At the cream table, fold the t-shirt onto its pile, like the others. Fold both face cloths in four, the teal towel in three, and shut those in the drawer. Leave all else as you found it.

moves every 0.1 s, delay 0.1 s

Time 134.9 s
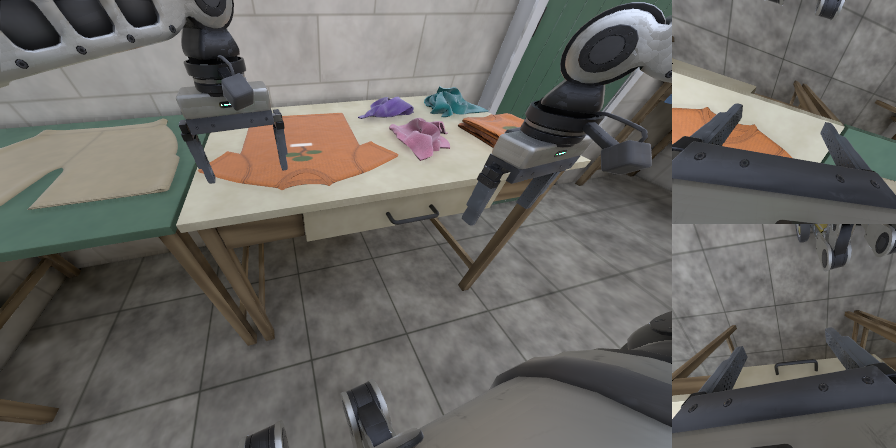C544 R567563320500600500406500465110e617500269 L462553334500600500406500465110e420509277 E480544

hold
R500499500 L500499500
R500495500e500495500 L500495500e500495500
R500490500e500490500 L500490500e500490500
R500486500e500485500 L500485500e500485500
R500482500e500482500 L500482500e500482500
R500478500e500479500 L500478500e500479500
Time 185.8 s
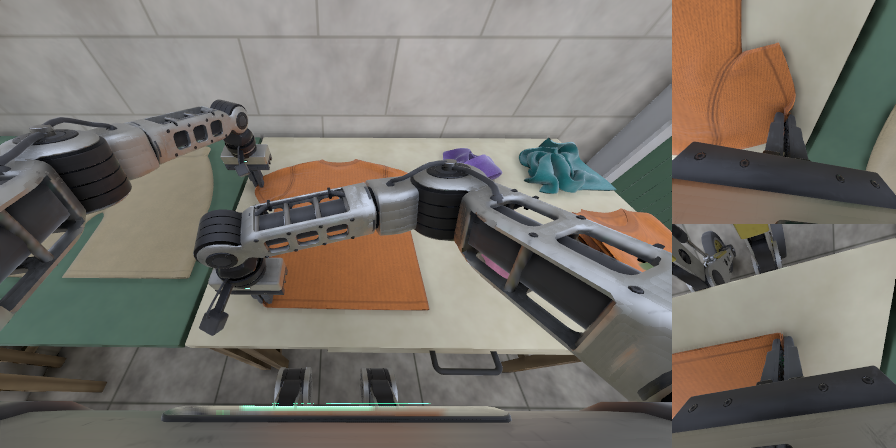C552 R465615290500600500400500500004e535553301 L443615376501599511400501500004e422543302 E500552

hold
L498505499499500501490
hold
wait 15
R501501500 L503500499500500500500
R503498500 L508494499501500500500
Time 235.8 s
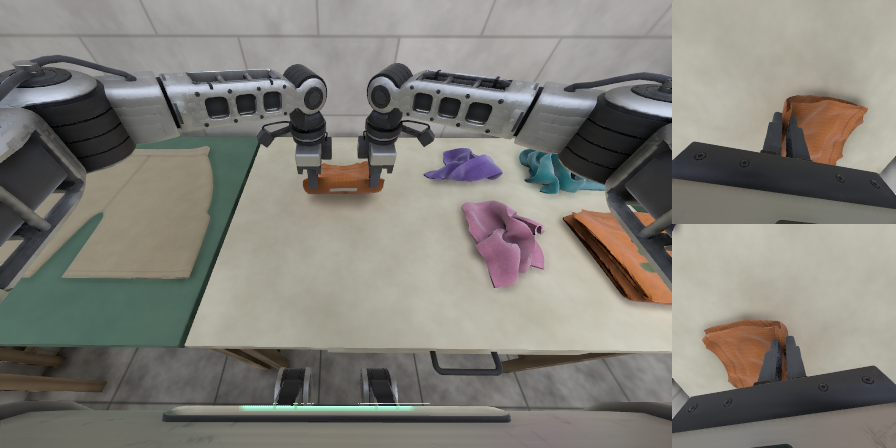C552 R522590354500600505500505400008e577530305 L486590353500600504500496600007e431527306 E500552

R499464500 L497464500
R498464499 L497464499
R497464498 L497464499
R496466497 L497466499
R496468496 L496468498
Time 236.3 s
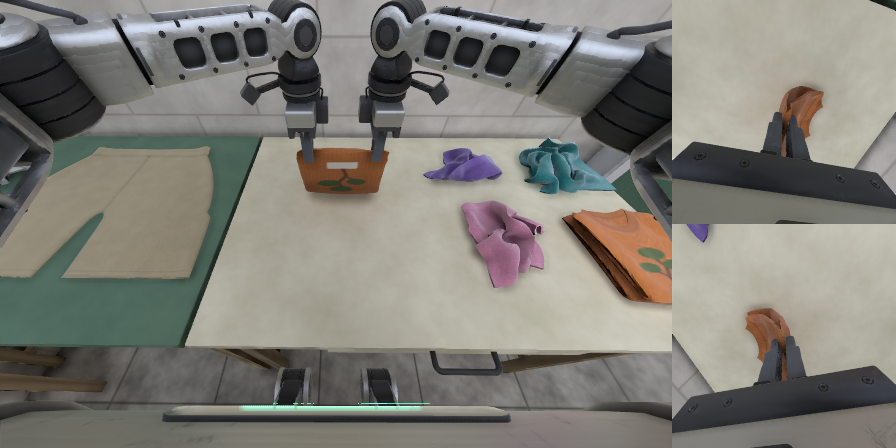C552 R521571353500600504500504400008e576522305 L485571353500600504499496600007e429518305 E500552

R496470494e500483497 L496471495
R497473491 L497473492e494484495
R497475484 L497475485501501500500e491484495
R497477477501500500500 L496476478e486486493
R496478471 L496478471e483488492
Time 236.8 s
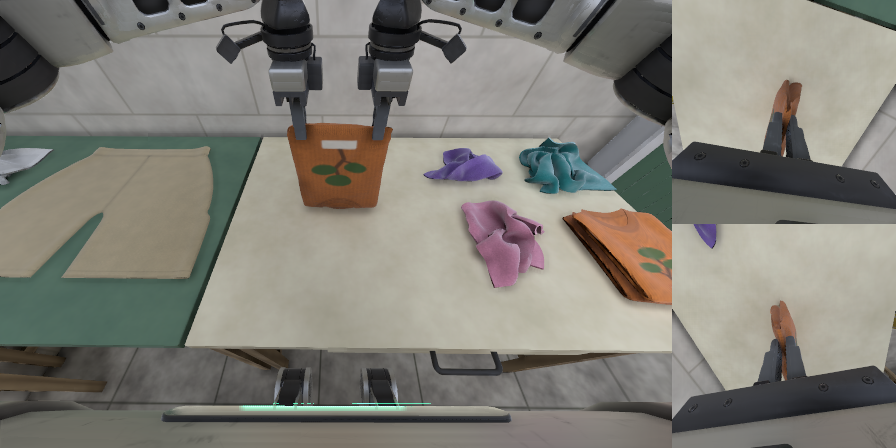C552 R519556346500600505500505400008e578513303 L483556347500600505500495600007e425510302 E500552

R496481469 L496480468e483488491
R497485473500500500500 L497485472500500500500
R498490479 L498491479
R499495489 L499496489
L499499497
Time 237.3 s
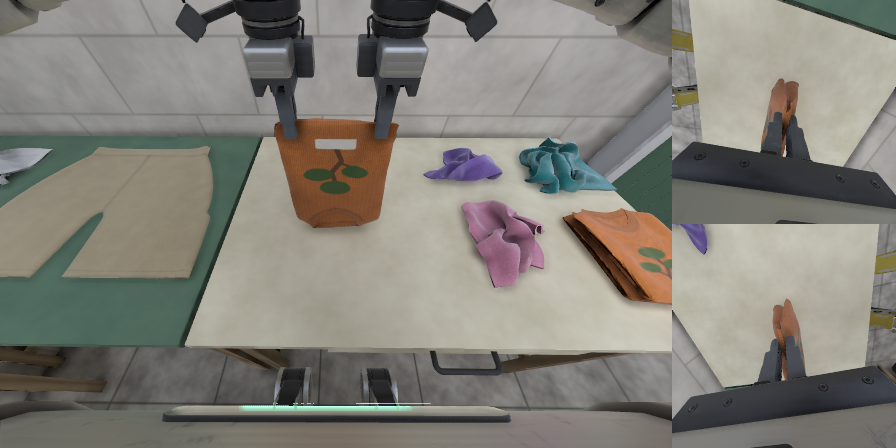C552 R518549334500600506500506400008e582510301 L482549334500600506500494600007e418506299 E500552

hold
L500500500
hold
hold
hold
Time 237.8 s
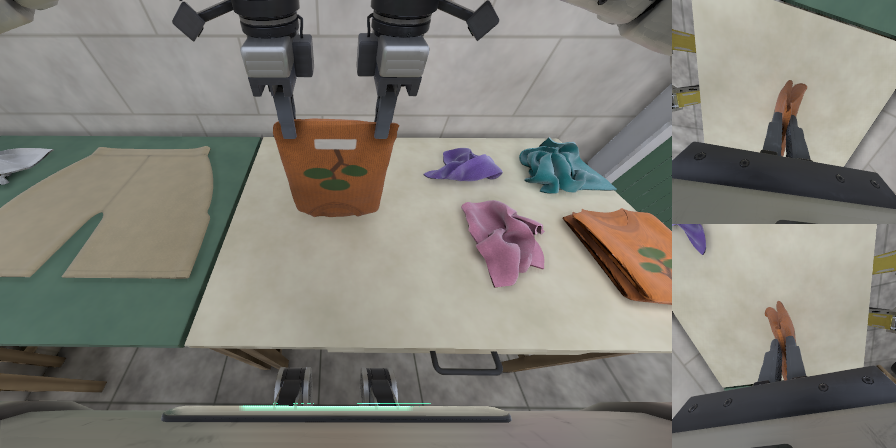C552 R518549334500600506500506400008e582510301 L482549334500600506500494600007e418506299 E500552

hold
R500500499
hold
hold
hold
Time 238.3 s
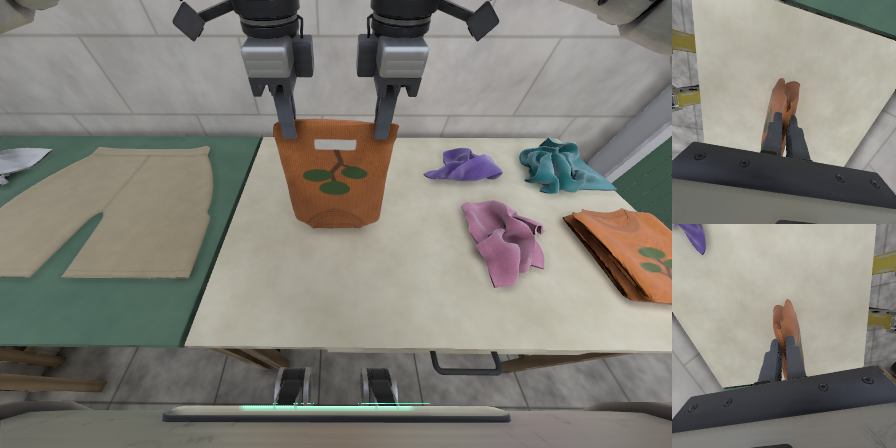C552 R518549334500600506500506400008e582510301 L482549334500600506500494600007e418506299 E500552

hold
hold
hold
hold
hold
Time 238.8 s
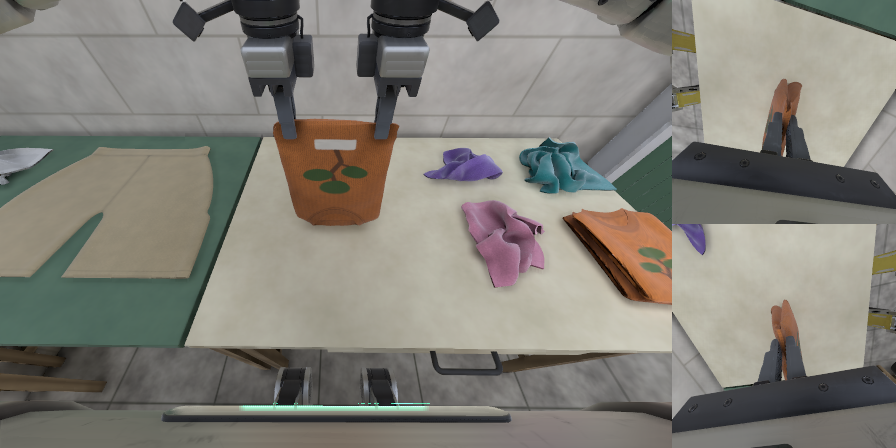C552 R518549334500600506500506400008e582510301 L482549334500600506500494600007e418506299 E500552

hold
hold
hold
hold
hold
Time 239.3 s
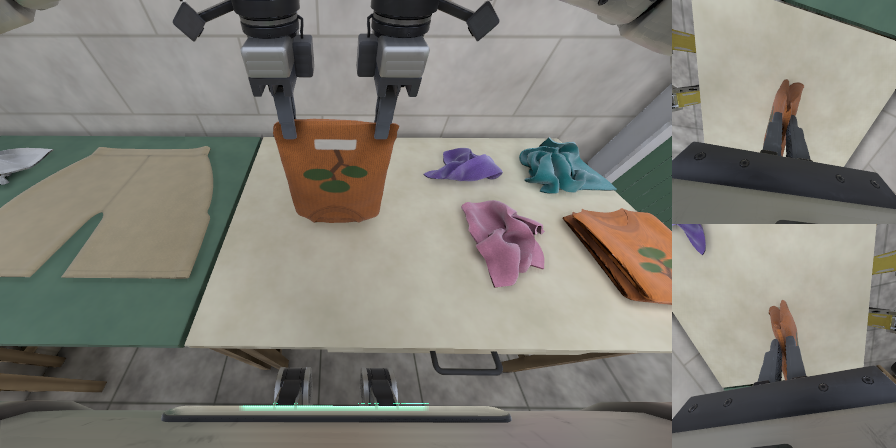C552 R518549334500600506500506400008e582510301 L482549334500600506500494600007e418506299 E500552

hold
hold
hold
hold
hold
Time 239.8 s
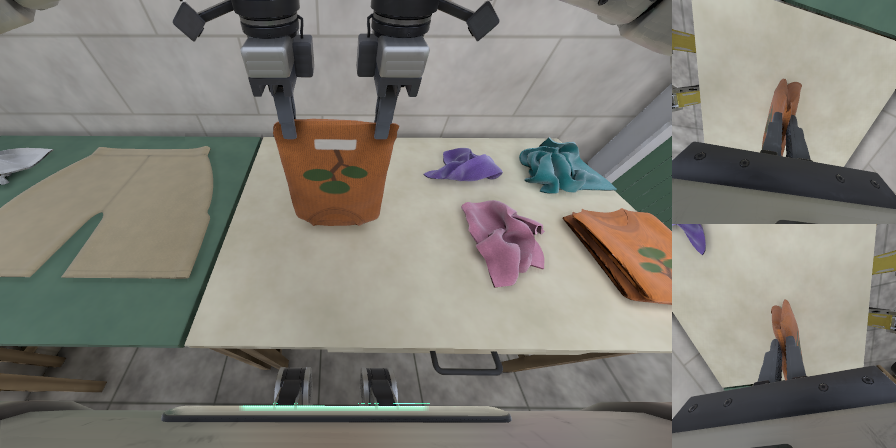C552 R518549334500600506500506400008e582510301 L482549334500600506500494600007e418506299 E500552

hold
hold
hold
R500497500e500495500 L500496500e500496500
R500490500e500488500 L500490500e500489500
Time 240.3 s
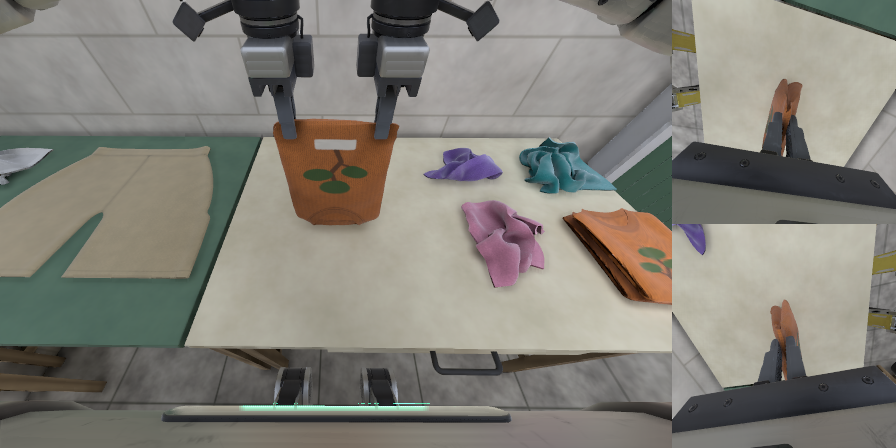C552 R518549334500600506500506400008e582510301 L482549334500600505500495600007e418506299 E500552

R500481500e500482500 L500482500e500482500
R500476500e500478500 L500476500e500478500
R500472500e499475500 L500472500e501475500
R500474500e500476500 L500474500e500476500
R500477500e500477500 L500477500e500477500
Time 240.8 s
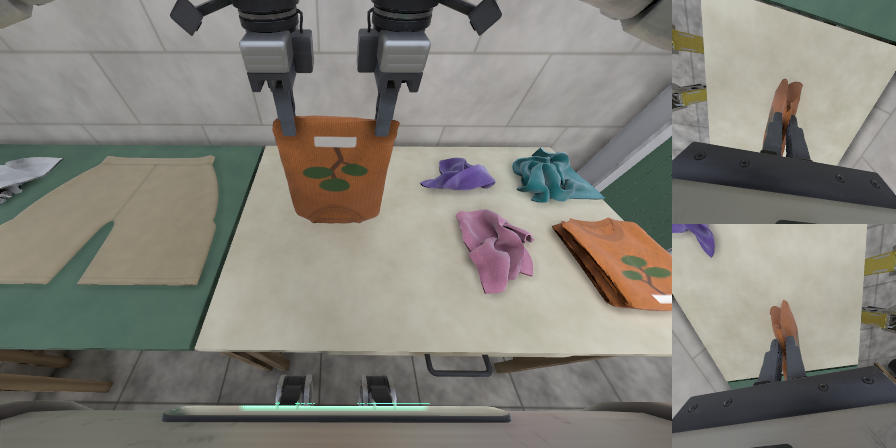C552 R518548334500600506500506400008e582509301 L482548334500600506500494600007e418506299 E500552

R500478500e500477500 L500478500e500478500
R500479500e501478500 L500479500e500478500
R500484500e501480500 L500484500e499480500
R500492500e501488500 L500492500e499488500
hold
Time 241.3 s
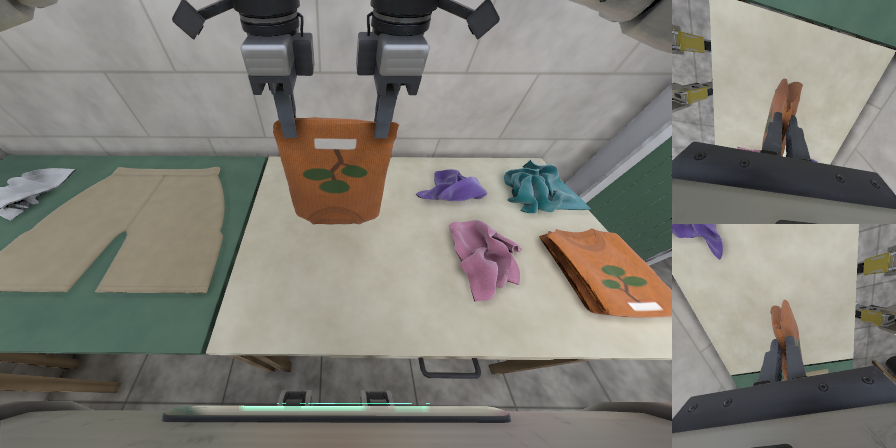C552 R518549334500600506500506400008e582510301 L482549334500600506500494600007e418506299 E500552

L499500500
hold
hold
hold
R500500501500497500500 L500500496500496500500
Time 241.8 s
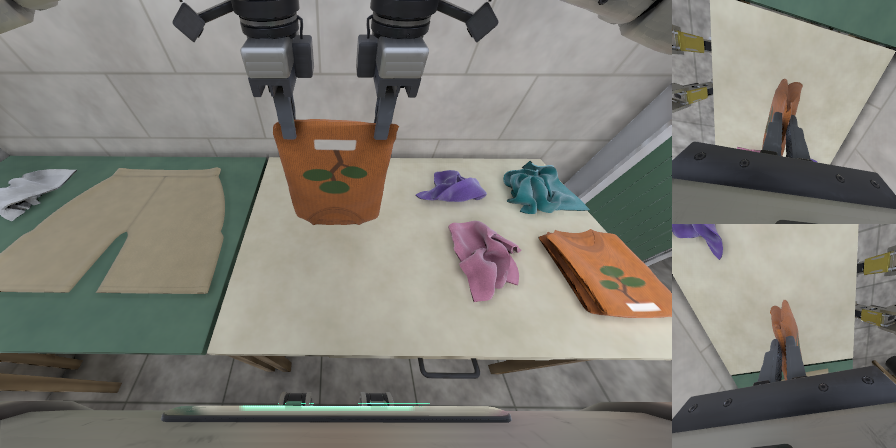C552 R518549334500600506500506400008e582510301 L482549334500600506500494600007e418506299 E500552

R500500501499493500500 L501500491499493500500
R500501501497489499500 L501501486497489500500
R500501501497486499500 L502501483497486500500
R499502501497485499500 L502502482497484500500
R498502501498484500500 L503502482497484499500
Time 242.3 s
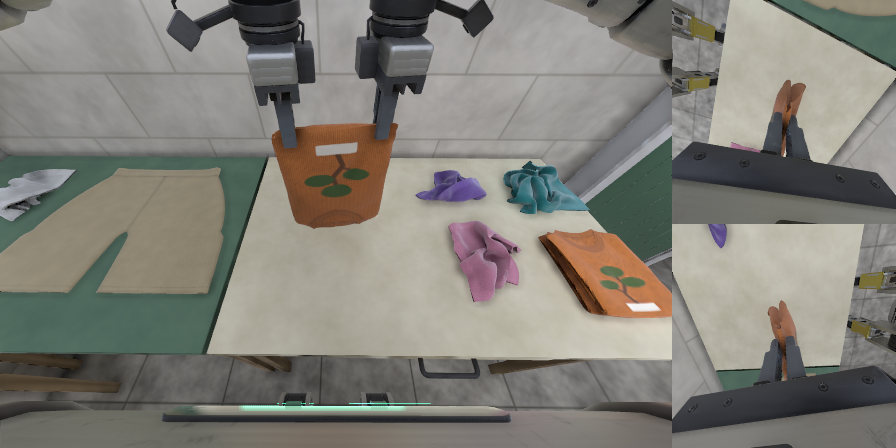C552 R518550334500600502521502402008e580511302 L482550327499600502479498598007e417506298 E500552

R497502501499484500500 L503502482498484499500
R497502501499484500500 L503502482499484500500
R496503500500484499500 L503502481500484500500
R496503500500483500500 L504503482500483500500
R495502500500483500500 L505503483500483500500e500493498
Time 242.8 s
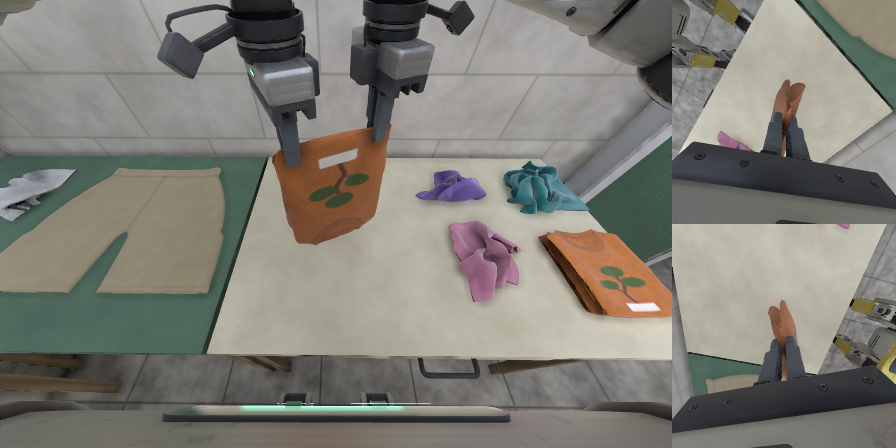C552 R516551335500600500549500413008e578513303 L484551317500600501451499587007e415505297 E500552

R494502500500484500500 L506503483499484500500e502492498
R494503499500484500500 L506502483499484500500
R494503499500484500500 L506502483500484500500
R493502499501484500500 L507502484500484500500
R492502499500484500500 L508503484500483500500
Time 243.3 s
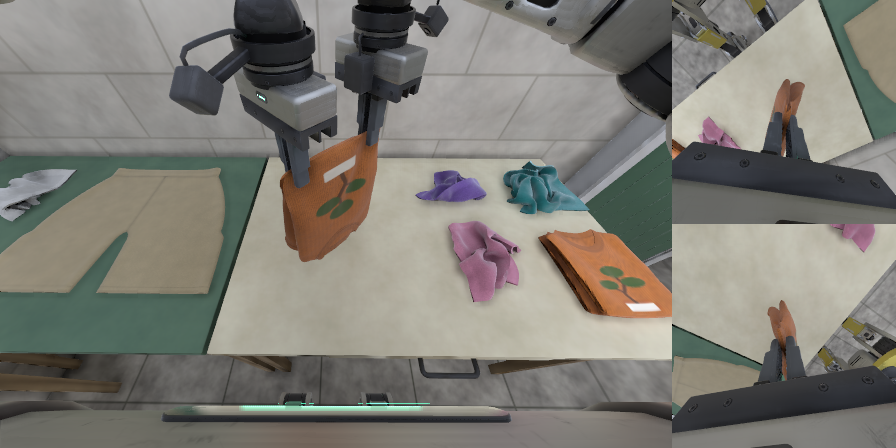C552 R512553334500600501573500431008e576514304 L488553308500600500427499568007e417501296 E500552

R492503498500484500500e493499502 L508503485500483500500
R492503497500484500500e495498501 L508503486500484500500
R492502496500483500500 L508502486499484500500
R491502496500483500500 L508502486499483500500
R491503496500484500500 L509503487500483500500
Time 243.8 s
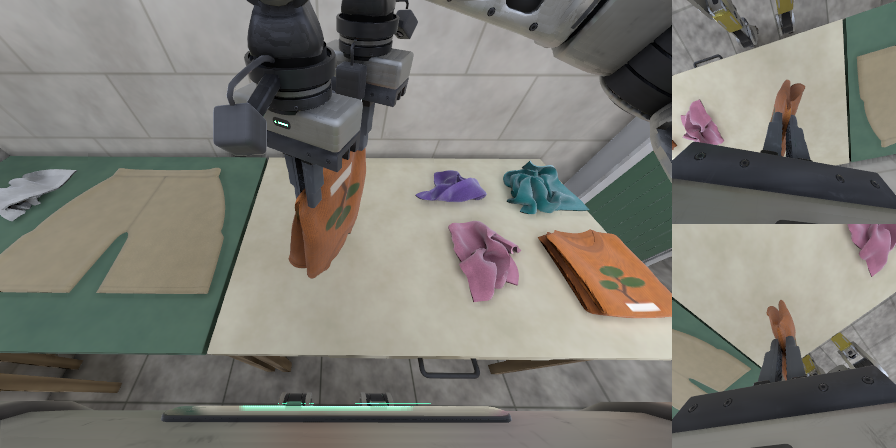C552 R508555333500600500590500457008e573515305 L492555300499600500410500543007e420498296 E500552

R491502495500484500500 L510503488500484500500
R490502495500484500500 L510502488500484499500
R490503494500484500500 L509502489500484499500
R490503494500484500500 L509502490500483500500e511490498
R491502493500484500500 L510503490500484500500
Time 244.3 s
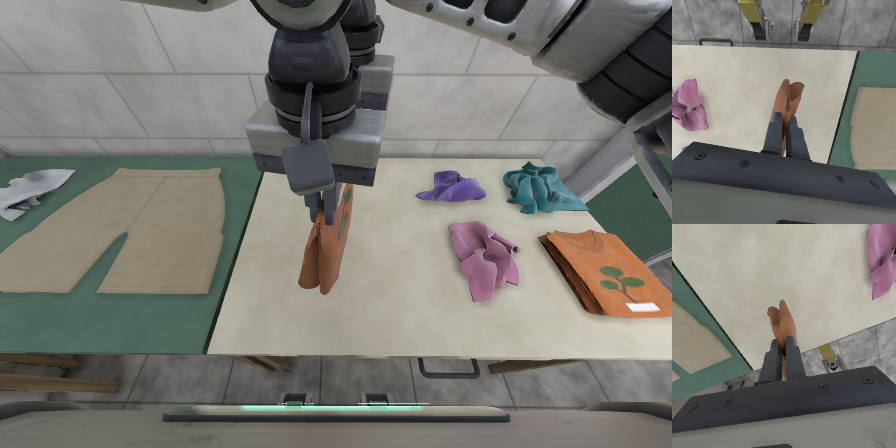C552 R503556330500600500599500485008e569516306 L497556294500600500401500514007e426495296 E500552

R492502494500487500500 L508502492500487500500
R494502496501491500500 L506501494500491500500
R497501498501495500500 L503501498500495500500
L501500499
hold
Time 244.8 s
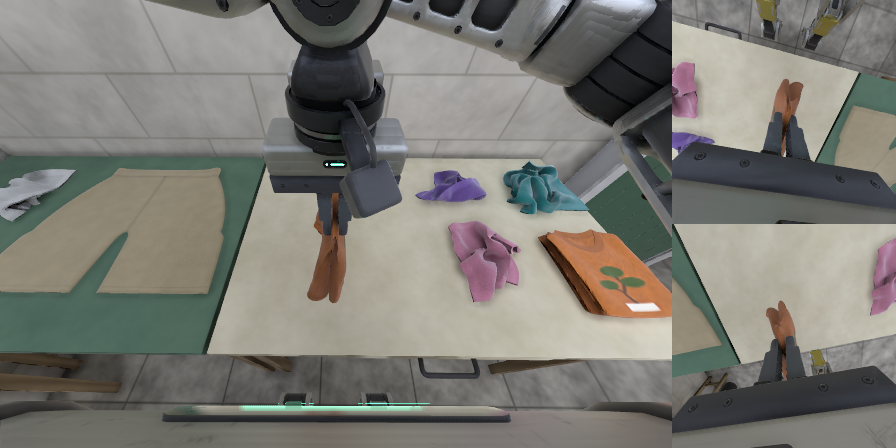C552 R500557328500600501600500500008e567517306 L500557292500600500400500499007e429493296 E500552

hold
L500500500 B499500500
B491500500
B477500500
B461500500
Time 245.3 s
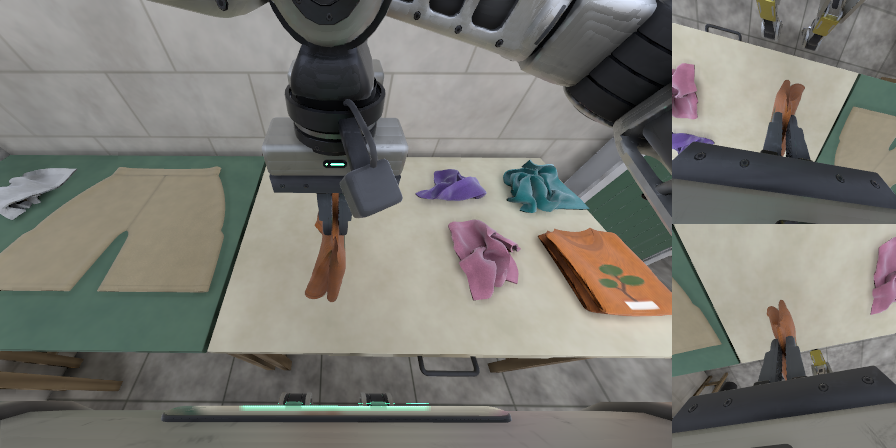C552 R500557328500600500600500500008e567516305 L500557292500600500400500500007e429493295 E500552

B450500500
B446500500
B449500500
B458500500
B472500500
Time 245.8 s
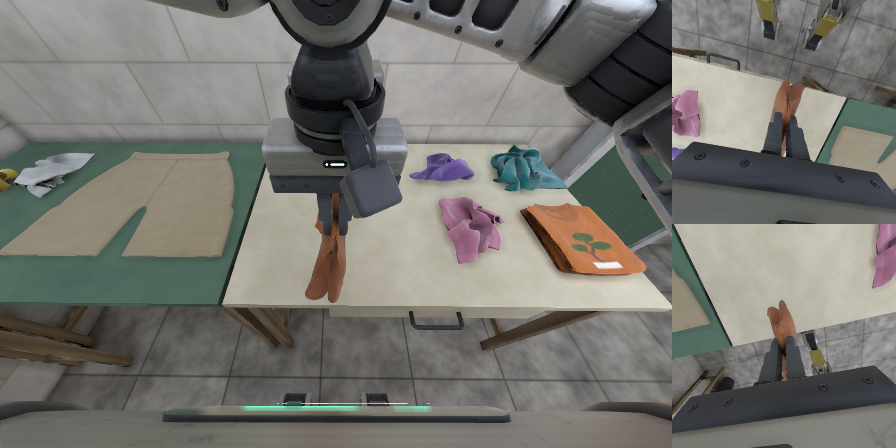C552 R500557328500600501600500500008e567517307 L500557292500600501400500500007e429493297 E500552

B488500500
B499500497
B503500491
R500500500 B502500483
B500500476
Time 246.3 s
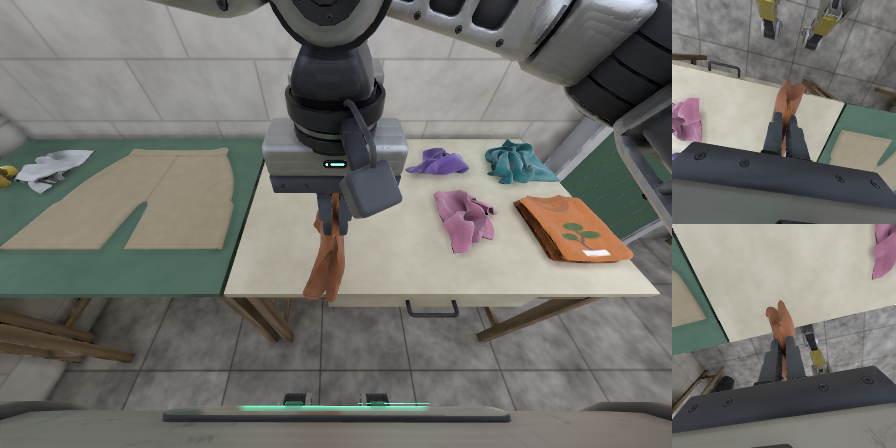C552 R500557328500600501600500500008e567516306 L500557292500600500400500500007e429493296 E500552

B499500470
B499500464
R501500501 B499500457
L501500500 B500500451
B500500445
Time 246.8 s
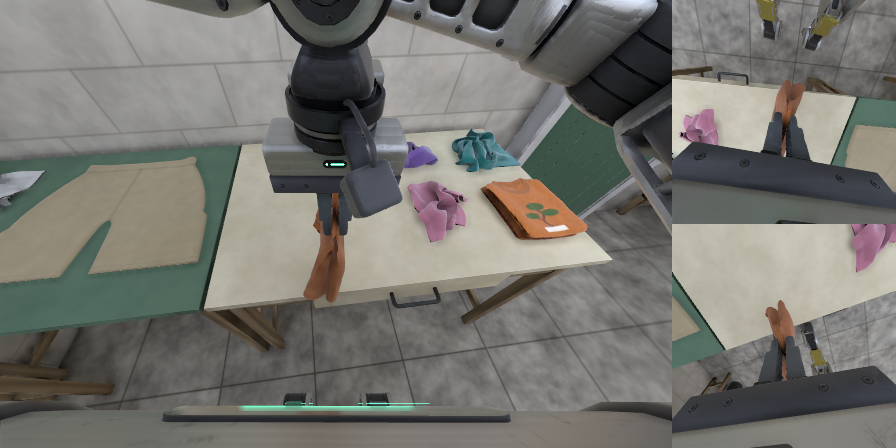C552 R500557328500600501600500500008e568517306 L500557292500600500400500500007e429493296 E500552

B500500440
B500500436
B500500432
B500500427
R501500500 B500500424
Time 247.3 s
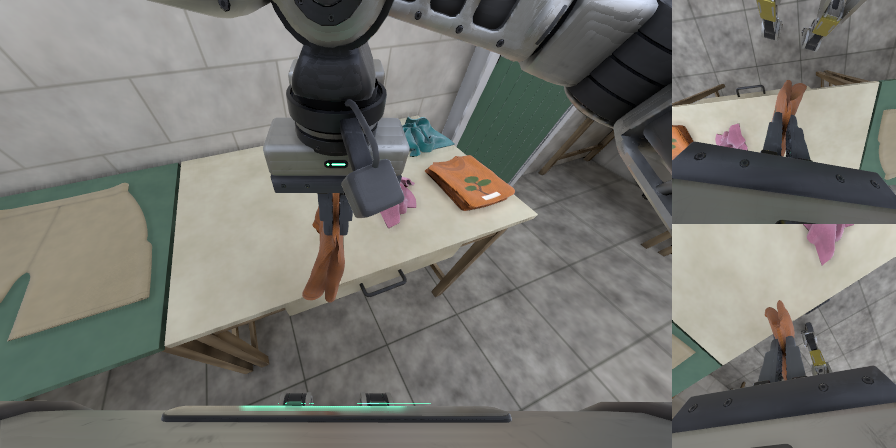C552 R500557328500600501600500500008e568517306 L500557292500600500400500499007e429493296 E500552

B500500421
R500500499500501500500 B500500419
B500500417
R500499500 B500500416
L501500500500501500500 B500500415
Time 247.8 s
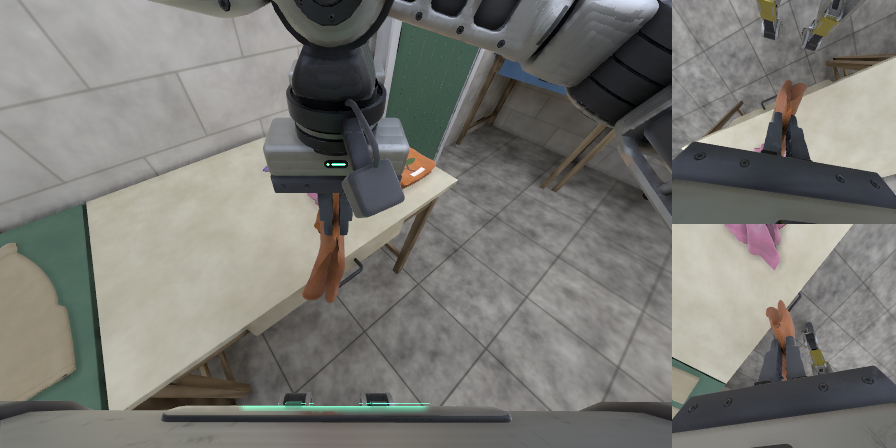C552 R500557328500600501600500499008e568517306 L500557292500600500400500499007e429493296 E500552

B500500415
B500500416
R500500500 B500500417
B500500418
B500500421
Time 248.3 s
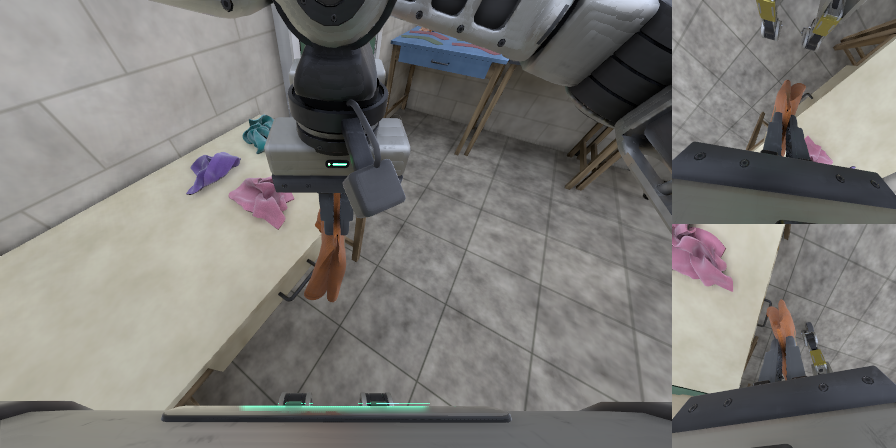C552 R500557328500600501600500499008e568517306 L501557292499600500400499500007e429493296 E500552

B500500424
B500500427
B500500431
B500500435
B500500440
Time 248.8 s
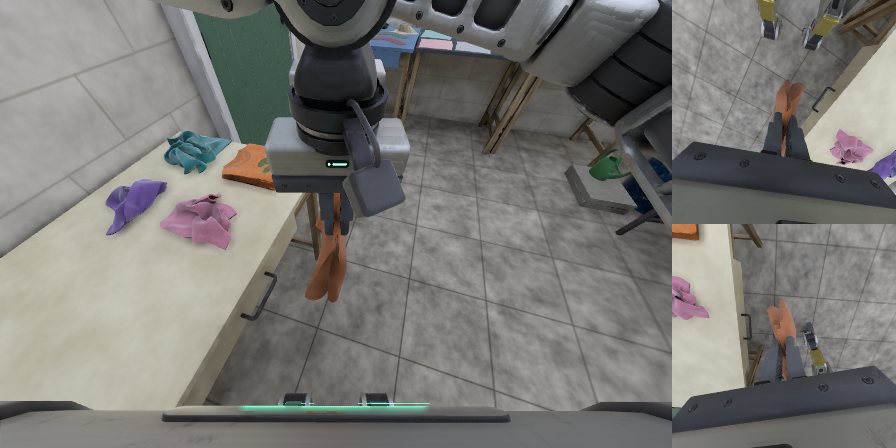C552 R500557328500600501600500499008e568517306 L500557292499600500400499500007e429493296 E500552

L499500499 B500500445
B500500451
R499500500 L499499500 B500500456
B500500462
B500500469
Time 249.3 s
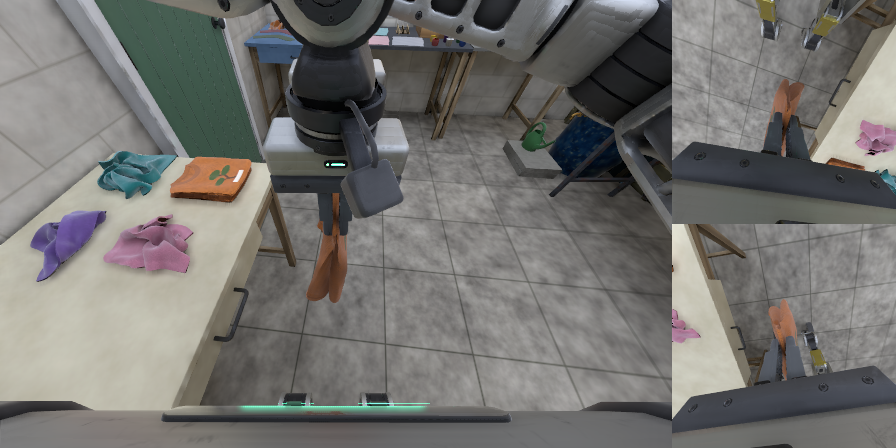C552 R500557328500600501600500499008e567517306 L500557292500600500400500500007e429493296 E500552

B500500476
B500500483
R499500500 B500500490
hold
B504500499
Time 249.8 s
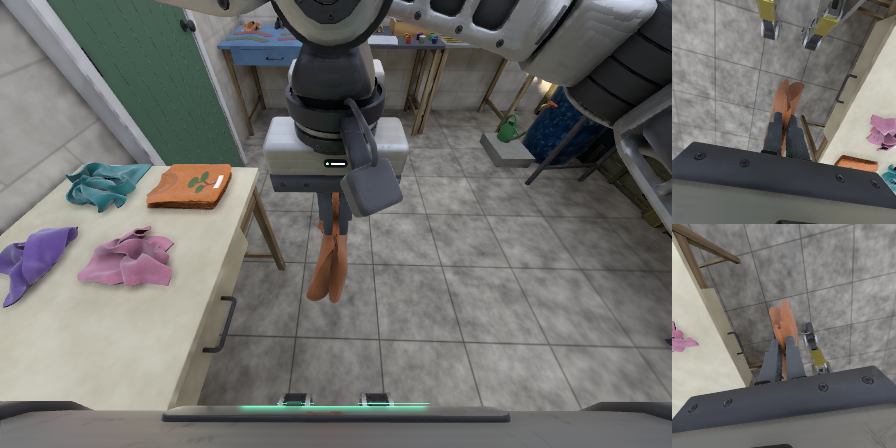C552 R500557328500600501600500499008e567517306 L500557292500600500400500500007e429493296 E500552

B510500500
R500500501 B517500500
R500500501499500500500 B523500500
B529500500
B535500500
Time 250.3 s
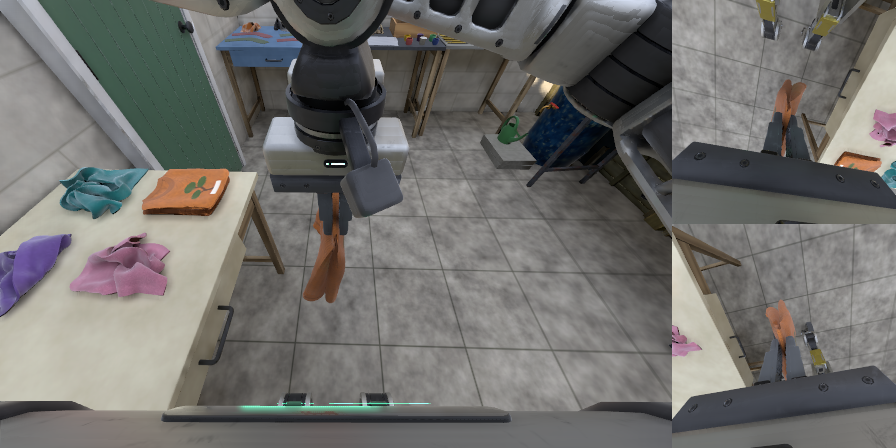C552 R500556328500600500600500500008e567517307 L500557292500600501400500500007e429493296 E500552

R500501501 B541500500
B547500500
B552500500
B556500500
B559500500
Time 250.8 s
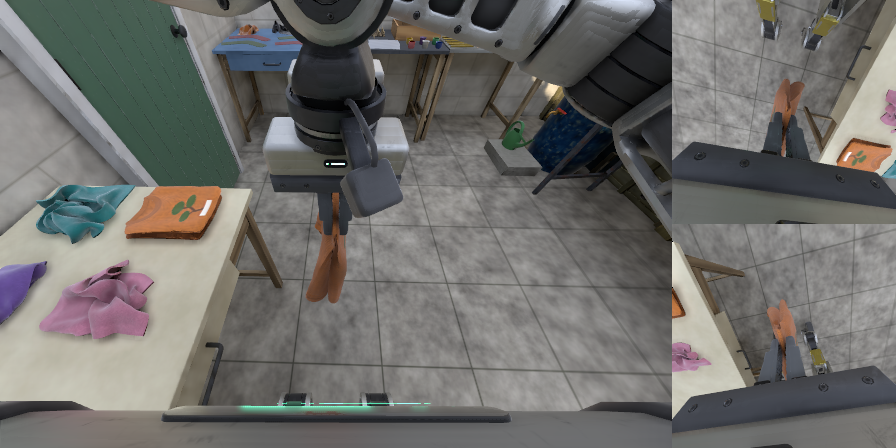C552 R500557328500600500600500500008e567517306 L500557292500600500400500500007e429493296 E500552

B563500500
B567500500
B569500500
B571500500
B572500500
